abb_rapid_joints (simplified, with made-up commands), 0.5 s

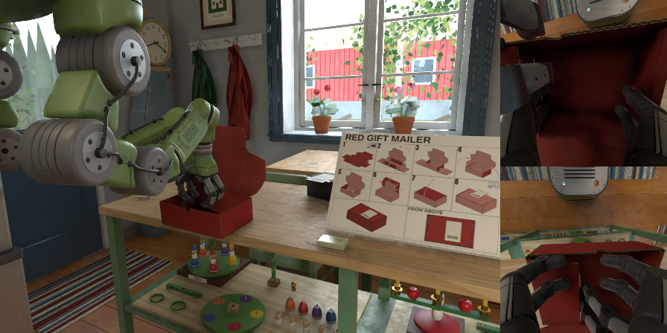R joints -13 -35 92 57 60 -139 -20, 460 -85 89, 4 13 -99, 2 99 14, 45, tips 18 -30 131, 18 30 131, -18 30 130, -18 -29 131. L joints -19 0 64 46 63 -131 -27, 535 -24 68, -2 -28 -96, 14 95 -27, 111, tips 19 66 147, 18 -61 149, -18 -65 147, -18 62 150. Torso joints 709. Base. Camera -317 -735 403, 83 51 -21, 52 -86 -3
T_ROB_R: MoveAbsJ [-12.7,-35.2,92.1,56.5,60.1,-138.6,-20.3], v10, fine, tool0;
T_ROB_R: g_MoveTo 44.5;
T_ROB_R: Set_thumb [18.2,-30.3,130.8];
T_ROB_R: Set_index [18.4,30.2,130.7];
T_ROB_R: Set_middle [-18.4,30.5,130.4];
T_ROB_R: Set_ring [-18.4,-28.6,130.6];
T_ROB_L: MoveAbsJ [-19.1,-0.3,64.4,45.9,63.4,-131.2,-26.9], v10, fine, tool0;
T_ROB_L: g_MoveTo 110.7;
T_ROB_L: Set_thumb [18.6,66.1,147.0];
T_ROB_L: Set_index [18.4,-60.6,149.1];
T_ROB_L: Set_middle [-18.4,-64.7,147.1];
T_ROB_L: Set_ring [-18.4,61.6,149.5];
Set_torso [709.1];
Set_base [0.0,0.0,0.0];

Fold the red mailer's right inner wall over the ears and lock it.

T_ROB_R: MoveAbsJ [-12.7,-35.0,91.6,56.5,59.9,-138.2,-20.6], v10, fine, tool0;
T_ROB_R: g_MoveTo 44.4;
T_ROB_R: Set_thumb [18.1,-30.4,131.2];
T_ROB_R: Set_index [18.4,30.2,130.6];
T_ROB_R: Set_middle [-18.4,30.7,130.4];
T_ROB_R: Set_ring [-18.4,-31.6,131.6];
T_ROB_L: MoveAbsJ [-15.3,-2.7,62.3,47.5,71.7,-120.0,-28.5], v80, fine, tool0;
T_ROB_L: g_MoveTo 115.8;
T_ROB_L: Set_thumb [18.6,65.6,146.9];
T_ROB_L: Set_index [18.4,-65.7,146.6];
T_ROB_L: Set_middle [-18.4,-66.5,146.8];
T_ROB_L: Set_ring [-18.4,66.4,146.2];
Set_base [-0.4,0.0,0.0];
